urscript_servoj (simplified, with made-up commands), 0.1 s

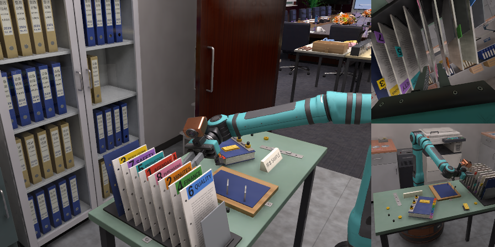R joints -27 -5 116 79 76 -94, 461 440 174, -29 92 -25, -94 -23 24, 22. Base. Camera -248 1011 695, 72 -58 -38, -62 -78 0
servoj([-0.4660, -0.0918, 2.0276, 1.3825, 1.3342, -1.6399])
rq_move(205)
set_base([0.000, 0.000, 0.0000])

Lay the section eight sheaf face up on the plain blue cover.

servoj([-0.5270, -0.0779, 2.0301, 1.4076, 1.2752, -1.6461])
set_base([0.000, 0.000, -0.0002])
